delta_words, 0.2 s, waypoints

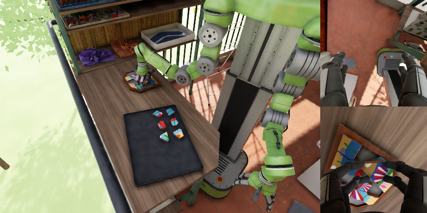R -120 828 1047, -1 100 -1, -46 -1 -89, 42, tips 18 -28 131, 18 30 131, -18 30 131, -18 -17 131. L 390 833 291, 0 100 0, -73 0 68, 126, tips 18 74 147, 18 -74 147, -18 -74 147, -18 74 147. Base. Camera 872, -1 72 70, 100 1 0

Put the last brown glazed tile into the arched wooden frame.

R right 11 down 1 away 54 cw 2 close 15t500510496i500486494m500486495r500511494 L tipaway 0 B500500500
